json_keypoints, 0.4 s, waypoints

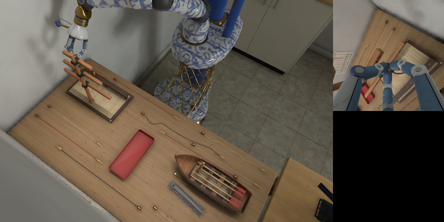R 625 -361 270, 62 -2 -78, -78 -1 -62, 6, tips 0 -9 145, 11 4 144, -12 5 144. Base. Camera 1037 388 1152, -42 -22 -88, -55 83 6
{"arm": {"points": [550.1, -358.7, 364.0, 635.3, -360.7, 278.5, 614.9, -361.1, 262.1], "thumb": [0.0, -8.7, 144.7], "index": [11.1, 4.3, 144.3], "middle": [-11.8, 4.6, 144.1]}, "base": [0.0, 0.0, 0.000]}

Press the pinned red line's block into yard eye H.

{"arm": {"points": [562.2, -356.1, 365.2, 644.3, -361.5, 277.3, 628.6, -362.1, 265.0], "thumb": [0.0, -5.6, 142.5], "index": [-9.9, 0.3, 132.3], "middle": [8.2, 0.7, 132.3]}}
